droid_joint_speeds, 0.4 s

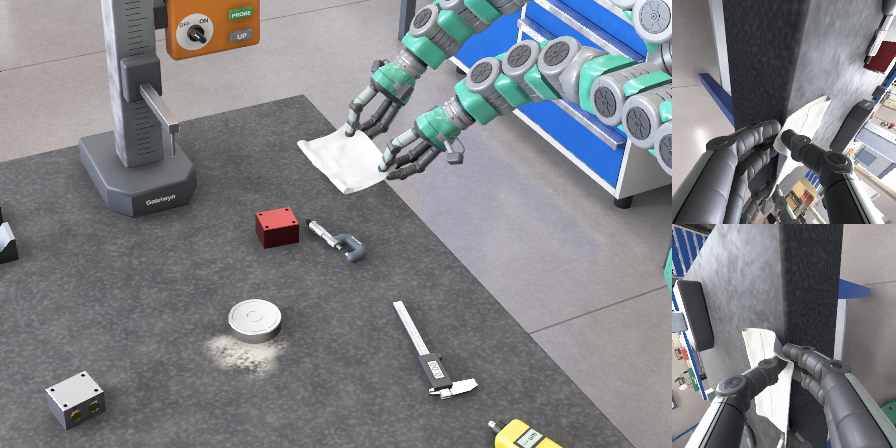R joints 37 15 8 20 42 17 78, 691 -552 20, 62 31 -72, -65 -32 -69, 0, tips 0 -5 147, 12 6 148, -12 9 147. L joints -68 24 4 7 -50 22 -76, 632 -436 18, 73 6 -68, 59 43 68, 0, tips 0 5 147, 12 -12 147, -12 -6 148. Camera 776 1209 1115, -3 -80 -60, -100 1 4

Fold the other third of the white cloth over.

[0.22, 0.00, -0.42, -0.12, -0.19, 0.10, 0.79, 1.00, 0.000, 0.047, -0.035, 0.000, -0.032, -0.023, 0.000, -0.040, -0.021, 0.10, -0.02, 0.07, -0.08, 0.66, 0.03, -0.62, 1.00, 0.000, -0.054, -0.036, 0.000, 0.050, -0.021, 0.000, 0.042, -0.027]
